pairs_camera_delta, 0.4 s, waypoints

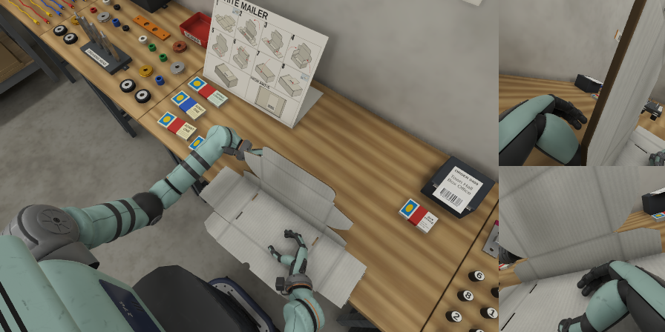R 84 204 801, -60 -36 72, 75 -57 34, 46, tips 13 9 104, 18 70 105, 4 65 105. L 84 35 844, 44 90 -8, -90 43 -6, 41, tips 16 -14 105, 18 -67 105, 4 -68 106. Base. Camera 1678, -8 -47 -88

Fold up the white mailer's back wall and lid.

R: position x=+0 y=+6 z=+8 rotation rx=-1.6 ry=-0.3 rz=+0.4 grip=+5 thumb thumb_x=+0 thumb_y=+0 thumb_z=+0 index index_x=+0 index_y=+0 index_z=+0 middle middle_x=-11 middle_y=+11 middle_z=+2 | L: position x=-20 y=+22 z=-2 rotation rx=+5.7 ry=+0.2 rz=-3.6 grip=+7 thumb thumb_x=-3 thumb_y=+8 thumb_z=+0 index index_x=+0 index_y=+0 index_z=+0 middle middle_x=+0 middle_y=+0 middle_z=+0 | base forward=+0 left=+0 turn_left=+0.0
